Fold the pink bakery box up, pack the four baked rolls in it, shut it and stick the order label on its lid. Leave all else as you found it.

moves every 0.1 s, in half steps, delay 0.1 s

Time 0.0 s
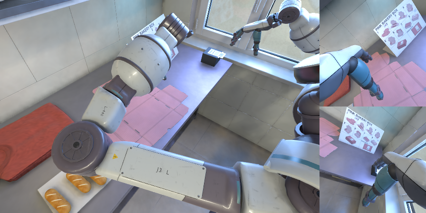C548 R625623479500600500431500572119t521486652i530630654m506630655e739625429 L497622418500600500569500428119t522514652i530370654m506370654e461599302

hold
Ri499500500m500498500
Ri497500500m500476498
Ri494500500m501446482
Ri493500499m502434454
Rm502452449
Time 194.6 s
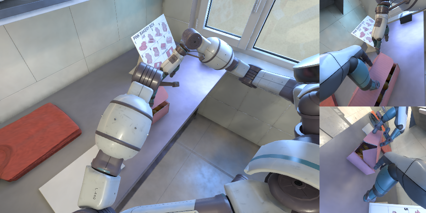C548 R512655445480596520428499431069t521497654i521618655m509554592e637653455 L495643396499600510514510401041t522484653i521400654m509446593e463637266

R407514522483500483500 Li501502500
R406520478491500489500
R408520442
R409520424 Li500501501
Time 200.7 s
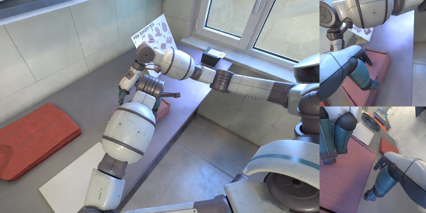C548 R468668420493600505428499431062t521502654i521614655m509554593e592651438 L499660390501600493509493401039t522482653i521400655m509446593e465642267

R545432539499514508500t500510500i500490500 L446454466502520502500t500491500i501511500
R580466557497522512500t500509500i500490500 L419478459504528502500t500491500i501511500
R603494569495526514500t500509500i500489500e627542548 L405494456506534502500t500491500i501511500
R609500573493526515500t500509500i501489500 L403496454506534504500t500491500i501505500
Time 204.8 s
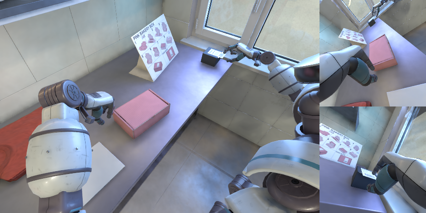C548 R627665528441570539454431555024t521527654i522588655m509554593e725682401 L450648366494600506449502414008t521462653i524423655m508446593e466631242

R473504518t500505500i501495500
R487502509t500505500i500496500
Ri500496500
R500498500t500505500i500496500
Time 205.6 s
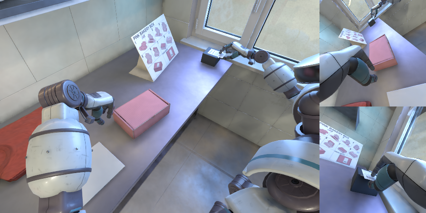C548 R621665532441570539454431555005t522540654i524578655m509554593e722681406 L449648366494600506449502414008t521462653i524423655m508446593e466631241

Rt500505500i500496500
Rt500505500i501496500
Rt500505500i500499500
Rt500506500i500501500
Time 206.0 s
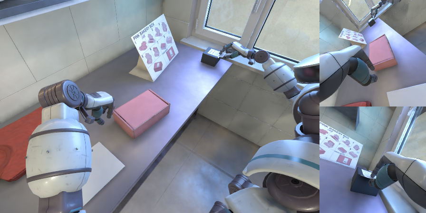C548 R621665532441570540454431555000t522545654i524574655m509554593e722681406 L450648366494600506449502414008t521462653i524423655m508446593e466631241

Rt500503499i500497499
Rt500506497i501491498m500500497
Rt500509496i502487496m500499496
Ri502487496m500499496
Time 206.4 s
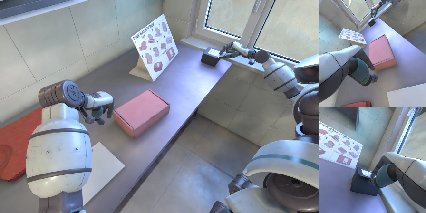C548 R621665531441570540454430555000t522550653i524573655m509554593e722682405 L450648366494600506449502414008t521462653i524423655m508446593e466631241

Rm500500496
R500502500m500500496
R498492500498500498500m500500496
R498480502m500500496
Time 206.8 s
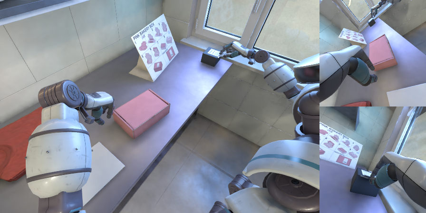C548 R621664532441570540454430555000t522552652i524571655m509554587e722681406 L449648366494600506449502414008t521462653i524423655m508446593e466631241

R494464502t501506498m500500496
R492452505t501507498m500500496
R485444511m500500496e492484531
R481444515t501503499i501496499m500501497e486482535
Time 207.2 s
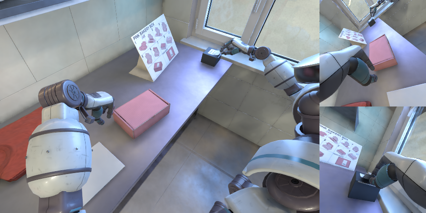C548 R619658532441571539454431556000t522552652i525568654m509554582e722678409 L450648366494600506449502414008t521462653i524423655m508446593e466631242

R483444513t501500500i500499500m500502498e492476535
R486438507m500501500
R478432493m500500502
R462430478502502502500
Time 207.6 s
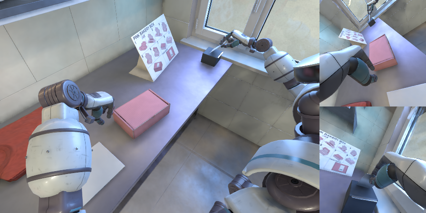C548 R616645535442571539454431556000t522551652i525569654m509555579e721673417 L449648366494600506449502414008t521462653i524423655m508446593e466631242

R441456450t500502500i500497499
R425486425500504500500m500500501
R416500413500504500500e453552487
R414502410500504500500t501504499i501496499m500500499e441558486
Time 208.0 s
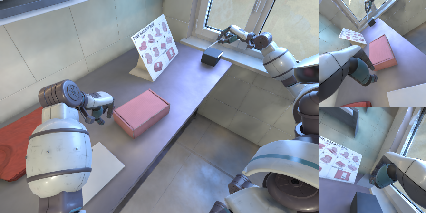C548 R604636525442571540455431557000t522551653i525569654m509555581e717674419 L450648366494600506449502414008t521462653i524423655m508446593e466631242

R414504410t501505498i501494498e435556486
R414502410500502500500t501506498i501493498m500501498e433552488
R414502410500504500500t501507497i501492497
R414504410t501508497i501491497
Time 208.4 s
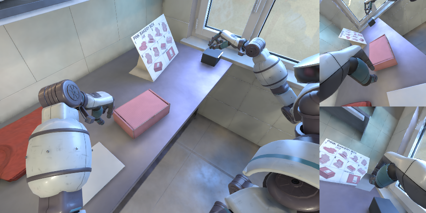C548 R586637506443571542457431558000t522552652i525568654m509555580e703686416 L450648366494600506449502414008t521462653i524423655m508446593e466631242

R414502410500504500500m500500499
R414502412t502508497
R414502410500502500500
R414504410500502500500
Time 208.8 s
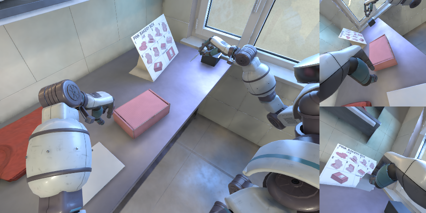C548 R568637487445571544459431559000t522552652i525568654m509556579e686696414 L450648366494600506449502414008t521462653i524423655m508446593e466631242

R416504409500504500500
R414502410500504500500
R414502410498504500500
R414502412
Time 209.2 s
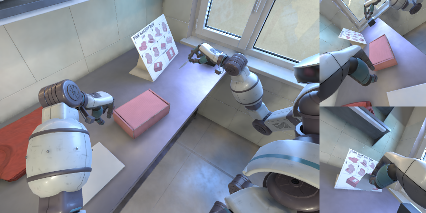C548 R550638468446570546461431560000t522552652i525567654m509556579e664705408 L450648366494600506449502414008t521462653i524423655m508446593e466631242

R416502409500502500500
R416504409500504500500e403516456
R414502410e421500485
R414502410500502500500e439480520
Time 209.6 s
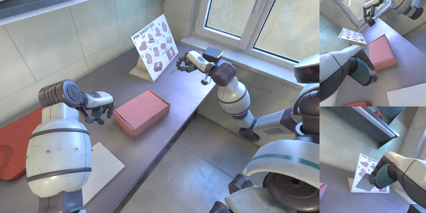C548 R532639449447571547463431562000t522552652i525567654m509556579e642709399 L450648366494600506449502414008t521462653i524423655m508446593e466631242

R416502409500504500500e442470538
R416504411e435464540
R414504410500502500500e429450553
R414504410500502498500e421448543
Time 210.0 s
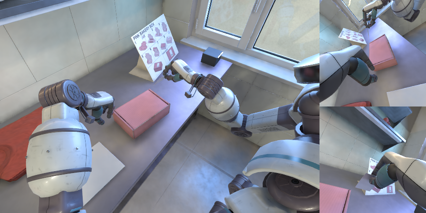C548 R514639430448570549465430563000t522552652i525567654m509556579e628704405 L450648366494600506449502414008t521462653i524423655m508446593e466631242

R416504411498502498500e408466500
R418504413498502500500e405486460
R431502426e423492453
R450500447500502500500e447492463
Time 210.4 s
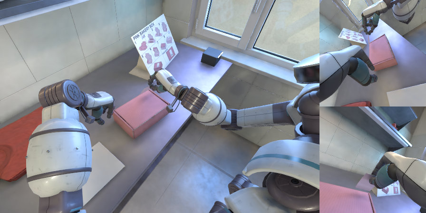C548 R495640411450571550466431564000t522552652i525567654m509556579e610697406 L450648366494600506449502414008t521462653i524423655m508446593e466631242

R476500474e473496480
hold
Rt502507498i501494498
Rt501503499i500497499
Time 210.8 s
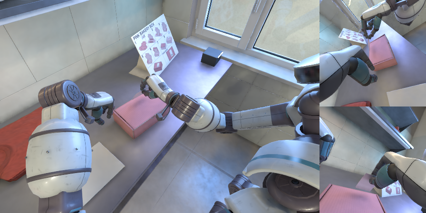C548 R489640404451571551467431564000t522552652i525567654m509556579e602696401 L450648366494600506449502414008t521462653i524423655m508446593e466631242

Rt501502500i500499500m500500501
Rm500500502
Ri500498499m500499502
hold
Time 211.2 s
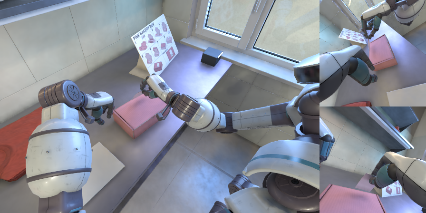C548 R489640404451571551467431564000t522551653i525568655m509556580e602696401 L449648366494600506449502414008t521462653i524423655m508446593e466631241

Rm500500501
R500498498m500500501
hold
hold
R502520500 L513502521
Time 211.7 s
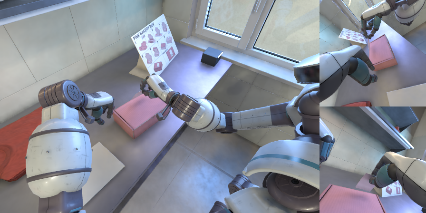C548 R489640404451571551467431564000t522551653i525569654m509555582e602696401 L449648366494600506449502414008t521462653i524423655m508446593e466631241

R504538500500498500500 L531506544498502498500
R512542493t502503499i501496499 L551510571496506496500e489518569
R521532485i500497499 L562512590496508494500e488520589
R523526478 L569512600498508494500e491522599
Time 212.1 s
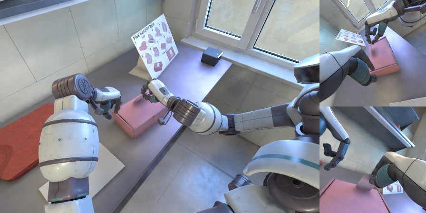C548 R491647402450571550466431564000t522551653i525569654m509555582e607699400 L457649377496600505447502415008t521462653i524423655m508446593e464633250

R521530479 L569512600498508494500e495524603
R519532481 L569512598498508494500e499520602
R517536483 L569514596498506494500e503518602
R513538485 L566520590498506494500e508518594
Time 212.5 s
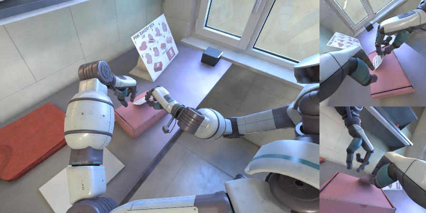C548 R495653398450570550466431564000t522551652i525569654m509555582e612702397 L472652398501600502442502418008t521462653i524423655m508446593e463638272

R511536489 L559528576498506494500e511520577
R508524493 L539542542
R502510498 L519552511
L504542496
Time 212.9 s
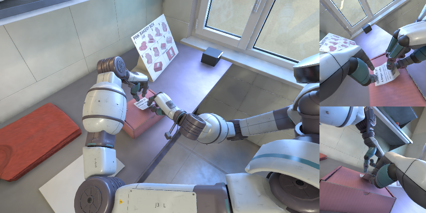C548 R497659396450570550466431564000t522551652i525569654m509555582e618705396 L483659411505600499440502420008t521462653i524423655m508446593e465642288

L500528496
L500516498
Lt501500501
hold
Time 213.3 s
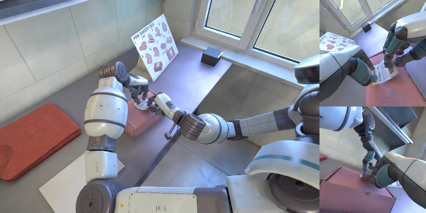C548 R497659396450570550466431564000t523551653i525569654m509555582e618705396 L483663410504600500440503420007t521461653i524423655m508446593e466645286

Lt501501501
hold
hold
hold
R498502502
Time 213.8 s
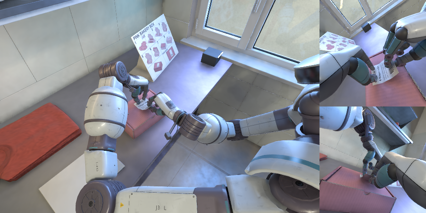C548 R497659396450571550466431564000t523551653i525569654m509555582e618705396 L483663410504600500440502420007t521461653i524423655m508446593e466645286

hold
Lt501502500
R498500502
hold
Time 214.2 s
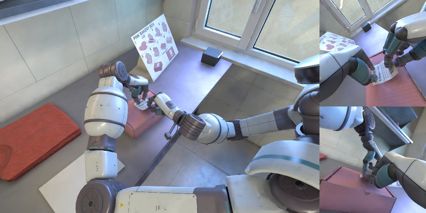C548 R497659396450571550466431564000t523551653i525569654m509555582e618706396 L483663410504600500440502420007t521461653i524423655m508446593e466645286

Rt501498499i500503500
hold
Rt502498499
Rt502496500i499503500 Li499499500
